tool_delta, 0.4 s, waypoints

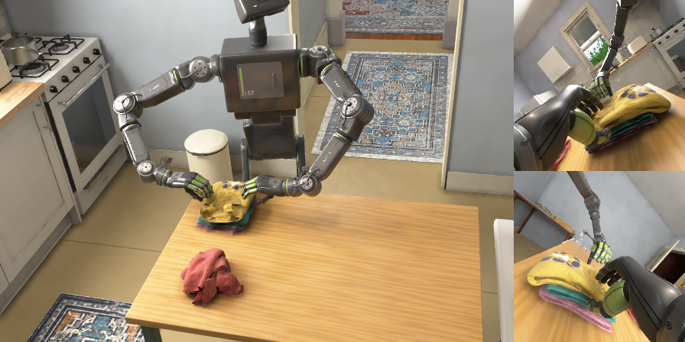R -302 1279 1739, 60 77 -20, 73 -64 -24, 42, tips 15 19 124, 21 75 126, 4 75 125, -12 76 121, -27 78 109. L -127 1268 1692, -63 75 17, 74 66 -17, 42, tips 15 -18 124, 21 -76 126, 4 -75 125, -13 -76 122, -28 -78 109. Base. Camera 1352, -5 56 82, 100 9 0

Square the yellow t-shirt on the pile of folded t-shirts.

R497503505500500500501t500500500i500500500m500500500l500500500 L497493516500500500501t500500500i501500500m500500500r501501500l500500500 B500500500
